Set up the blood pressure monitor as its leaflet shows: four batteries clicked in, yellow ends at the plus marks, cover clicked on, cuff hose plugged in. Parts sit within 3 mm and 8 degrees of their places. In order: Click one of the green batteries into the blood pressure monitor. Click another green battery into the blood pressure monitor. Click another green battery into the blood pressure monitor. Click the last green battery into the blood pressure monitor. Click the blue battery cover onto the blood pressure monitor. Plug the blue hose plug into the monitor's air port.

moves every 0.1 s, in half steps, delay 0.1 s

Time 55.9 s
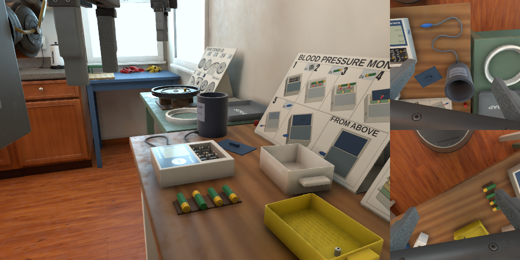C518 R470510335500600500499500600110e485438276 L478500460500600500499500600110e414421453

hold
B500500505
B500500518
L498500501 B500500535
B500500551
L495500504 B500500562
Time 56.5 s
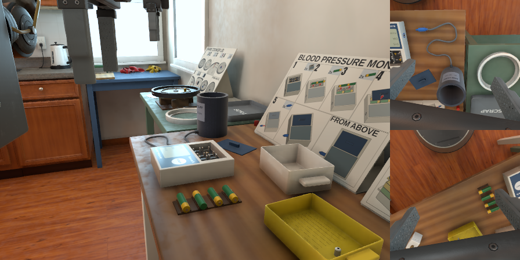C518 R470510340500600500492500600110e488438280 L469500465500600500492500600110e408421454

L495500504 B500500567
R498500501 B500500569
B500500564
B500500552
B500500539
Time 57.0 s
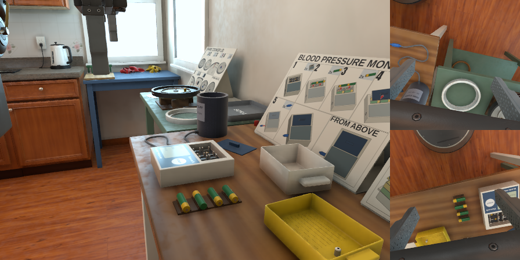C518 R464510359500600500469500595110e496438304 L433500480500600500469500595110e377421454

L503500497 B500500522
R503500497
L506498498
hold
hold
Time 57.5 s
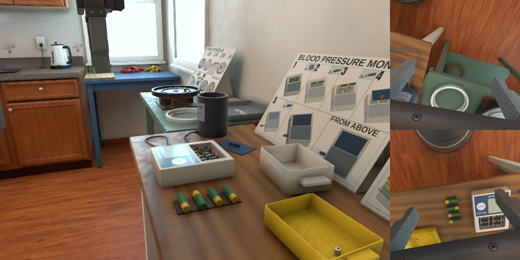C518 R462510363500600500464500593110e497438312 L425500482500600500464500593110e368421453

hold
hold
hold
L497502499499500498500
L492506501497502497500
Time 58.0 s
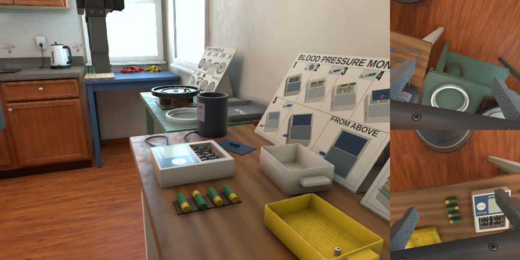C518 R462510363500600500464500593110e497438312 L425500482500600500464500593110e368421453

L482510503496504495500
L476516505495506491500
L473524502492508490500
L472530500489512487500e446546527
L473536497488516485500e439558532
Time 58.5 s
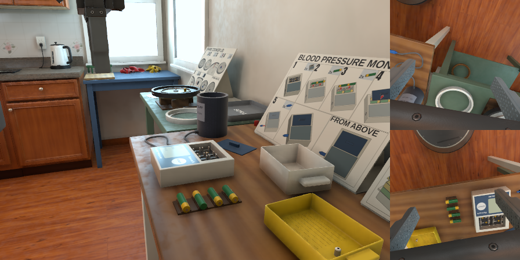C518 R462510363500600500464500593110e497438312 L420504483507600494469508595110e360426456

L476546492487518483500e436568535
L484554485487522482500e441576535
L493558477485526478500e446588539
L505560468486532475500e455598540
L519564459486538475500e469604544
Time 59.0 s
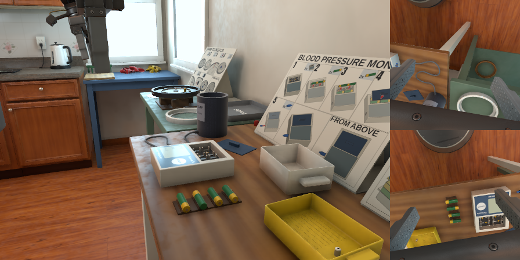C518 R462510363500600500464500593110e497438312 L416517479522595479492523597110e344445465

L532562449488542475500e487610545
L546558440489546472500e501614547
L557550431492552469500e520614546
L565540424496556467500e540608545
L571530417500560466500e557598543
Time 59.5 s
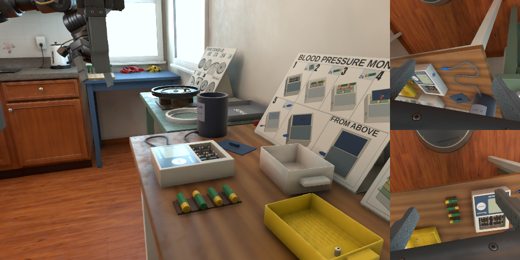C518 R462510363500600500464500593110e497439312 L427532464532585459539528588110e342474477

L574520412502562467500e575582540
L573510410507562467500e587570531
L569500410509562467500e594554529
L562492410513564467500e602532521
L554488416516562468500e603514517
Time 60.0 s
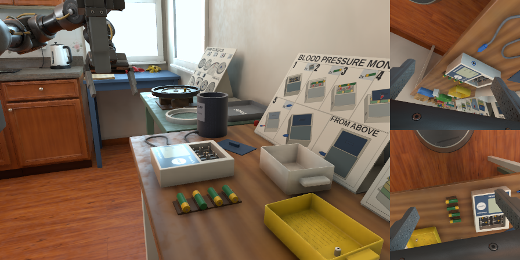C518 R462510363500600500464500593110e497438312 L445536441529578445585505552110e363495487

L547486420518560470500e602502511
L537484428520554473500e596490504
L532484437521550475500e589478498
L524484444519546478500e580474496
L518484452518542480500e571470490
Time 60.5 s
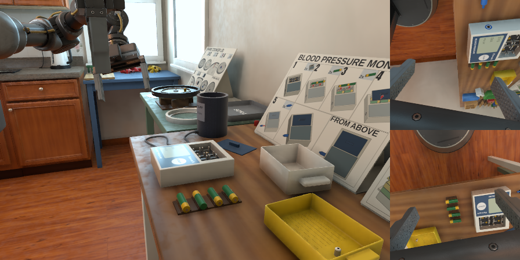C518 R462510363500600500464500593110e497438312 L456532422521582446597476501110e389494489

L514488463517536483500e558470489
L510490470516530485500e548472491
L508492476513526489500e540474491
L506494483510518492500
L505496490507512495500
